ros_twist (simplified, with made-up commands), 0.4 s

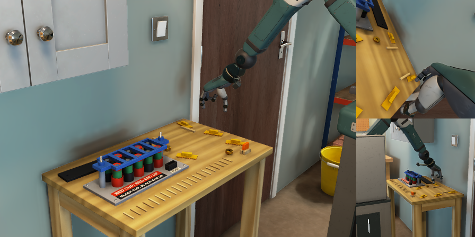R 98 -577 112, -20 -7 -98, 33 -94 0, 46, tips 15 5 125, 15 89 126, 6 44 74. Base. Camera 1309 296 628, -71 -61 -35, -66 75 2

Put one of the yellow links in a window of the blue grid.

twist: {linear: {x: -0.004, y: 0.001, z: -0.040}, angular: {x: 0.00, y: 0.00, z: 0.00}}
gripper: {position: 0.037}
thumb: {thumb_x: 0.000, thumb_y: 0.022, thumb_z: 0.000}
index: {index_x: 0.000, index_y: -0.028, index_z: 0.000}
middle: {middle_x: 0.000, middle_y: 0.000, middle_z: 0.000}
cmd_vel: {linear: {x: 0.000, y: 0.000}, angular: {z: 0.000}}
